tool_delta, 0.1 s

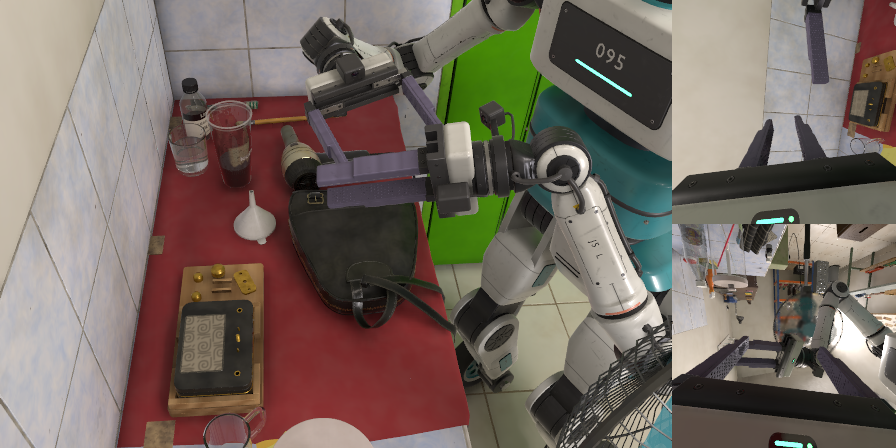R 81 568 698, 36 7 -93, 92 -16 35, 128. L 1 535 585, -97 23 7, 24 93 26, 40. Base. Camera 982, 1 72 70, 100 -1 0

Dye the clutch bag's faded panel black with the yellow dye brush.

R500500500 L500500500 B504500495
